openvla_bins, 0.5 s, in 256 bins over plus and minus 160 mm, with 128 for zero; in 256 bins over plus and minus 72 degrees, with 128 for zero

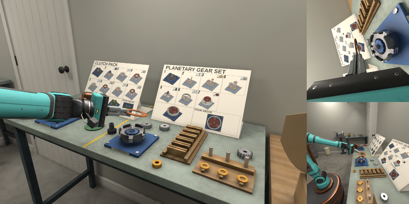R -113 36 716, 82 9 56, -22 96 16, 3. Camera 406, -1 -95 -32

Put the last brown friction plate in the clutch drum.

126 142 130 129 129 127 0
